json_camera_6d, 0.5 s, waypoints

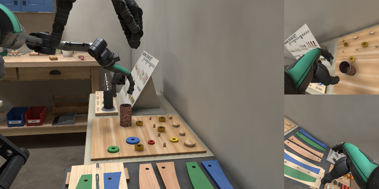R -72 -85 410, -1 96 27, 99 -2 12, 96, tips 15 -12 123, 21 106 124, 4 106 125, -13 107 122, -28 104 102. L -83 -8 1146, -1 96 28, -77 17 -61, 61, tips 15 -9 124, 24 -85 125, 7 -85 125, -10 -40 66, -21 -39 59. Base. Camera 445, 1 -96 -27
{"right": {"position": [-0.072, -0.085, 0.410], "rotation": [-0.120, -0.270, 0.955, 0.993, -0.021, 0.119], "gripper": 0.096, "thumb": [0.015, -0.012, 0.123], "index": [0.021, 0.106, 0.124], "middle": [0.004, 0.106, 0.125], "ring": [-0.013, 0.107, 0.122], "little": [-0.028, 0.104, 0.102]}, "left": {"position": [-0.083, -0.008, 1.146], "rotation": [0.633, 0.223, -0.741, -0.774, 0.173, -0.609], "gripper": 0.061, "thumb": [0.015, -0.009, 0.124], "index": [0.024, -0.085, 0.125], "middle": [0.007, -0.085, 0.125], "ring": [-0.010, -0.040, 0.066], "little": [-0.021, -0.039, 0.059]}, "base": [0.000, 0.000, 0.000]}

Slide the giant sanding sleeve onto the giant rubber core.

{"right": {"position": [-0.073, -0.085, 0.410], "rotation": [-0.121, -0.272, 0.955, 0.993, -0.020, 0.120], "gripper": 0.096, "thumb": [0.015, -0.012, 0.123], "index": [0.021, 0.106, 0.124], "middle": [0.004, 0.106, 0.125], "ring": [-0.013, 0.107, 0.122], "little": [-0.028, 0.104, 0.102]}, "left": {"position": [-0.069, 0.021, 1.134], "rotation": [0.631, 0.222, -0.743, -0.776, 0.175, -0.606], "gripper": 0.061, "thumb": [0.015, -0.009, 0.124], "index": [0.024, -0.085, 0.125], "middle": [0.007, -0.085, 0.125], "ring": [-0.010, -0.041, 0.065], "little": [-0.021, -0.039, 0.058]}, "base": [0.000, 0.000, 0.000]}
